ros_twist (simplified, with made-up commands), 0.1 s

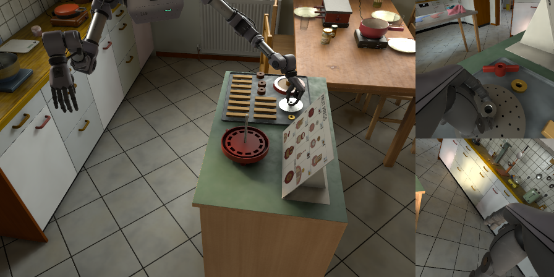R 592 -425 1182, 0 0 -100, 100 0 0, 96, tips 15 -12 123, 26 105 124, 5 106 125, -16 106 122, -40 102 103. L 458 622 835, 26 -39 -89, -72 -68 9, 10, tips 11 -26 124, 22 -59 125, 5 -44 64, -12 -41 57, -27 -39 52. Base. Camera 1757 -192 1929, -71 18 -67, 27 96 -3

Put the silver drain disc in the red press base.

right_twist: {linear: {x: 0.000, y: 0.000, z: 0.000}, angular: {x: 0.00, y: 0.00, z: 0.00}}
right_gripper: {position: 0.096}
right_thumb: {thumb_x: 0.000, thumb_y: 0.000, thumb_z: 0.000}
right_index: {index_x: 0.000, index_y: 0.000, index_z: 0.000}
right_middle: {middle_x: 0.000, middle_y: 0.000, middle_z: 0.000}
right_ring: {ring_x: 0.000, ring_y: 0.000, ring_z: 0.000}
right_little: {little_x: 0.000, little_y: 0.000, little_z: 0.000}
left_twist: {linear: {x: -0.002, y: 0.000, z: 0.076}, angular: {x: 0.00, y: 0.00, z: 0.00}}
left_gripper: {position: 0.000}
left_thumb: {thumb_x: 0.001, thumb_y: 0.044, thumb_z: 0.020}
left_index: {index_x: 0.005, index_y: -0.040, index_z: 0.025}
left_middle: {middle_x: 0.000, middle_y: 0.000, middle_z: 0.000}
left_ring: {ring_x: 0.000, ring_y: 0.000, ring_z: 0.000}
left_little: {little_x: 0.000, little_y: 0.000, little_z: 0.000}
cmd_vel: {linear: {x: 0.000, y: 0.000}, angular: {z: 0.00}}
